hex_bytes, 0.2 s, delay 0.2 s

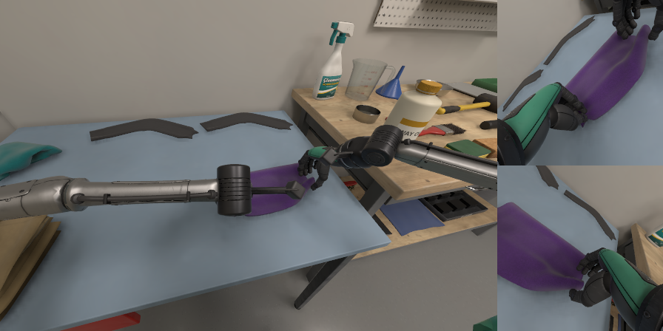R 194 388 382, -8 100 0, -36 -3 93, 41, tips 15 19 125, 21 75 125, 4 74 126, -12 76 122, -27 77 109. L 0 404 290, 0 100 2, 6 2 -100, 0, tips 15 -39 125, 21 -53 126, 1 -51 125, -13 -47 121, -28 -49 110. Base. Head -14 30. Camera 1222, 3 67 74, 100 -5 0

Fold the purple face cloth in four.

800800800800800800BFD80181B8008007BD8088007BF8008007C98007FF7C9800800800800800800800FFF800800800800800800800800800800800800800800800800800800800800
